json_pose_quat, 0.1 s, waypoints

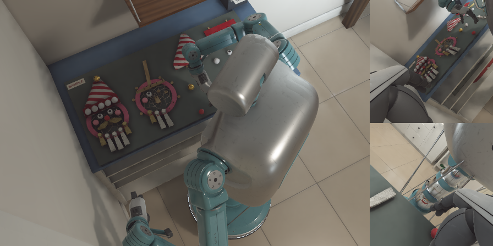R 295 -182 73, 0 0 -100, -88 48 0, 96, tips 15 -11 124, 24 103 125, 6 104 125. L 179 409 281, 0 0 -100, -77 64 0, 96, tips 15 12 123, 21 -106 124, 4 -106 125. Base. Camera -78 497 1553, 23 -32 -92, -84 -55 -2
{"right": {"position": [0.295, -0.182, 0.073], "rotation": [0.002, -0.512, 0.859, 0.000], "gripper": 0.096, "thumb": [0.015, -0.011, 0.124], "index": [0.024, 0.103, 0.125], "middle": [0.006, 0.104, 0.125]}, "left": {"position": [0.179, 0.409, 0.281], "rotation": [0.000, 0.423, -0.906, 0.000], "gripper": 0.096, "thumb": [0.015, 0.012, 0.123], "index": [0.021, -0.106, 0.124], "middle": [0.004, -0.106, 0.125]}, "base": [0.000, 0.000, 0.000]}

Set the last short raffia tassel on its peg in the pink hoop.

{"right": {"position": [0.268, -0.228, 0.072], "rotation": [-0.004, -0.497, 0.868, 0.001], "thumb": [0.015, -0.010, 0.123], "index": [0.024, 0.104, 0.125]}, "left": {"position": [0.180, 0.410, 0.281]}}
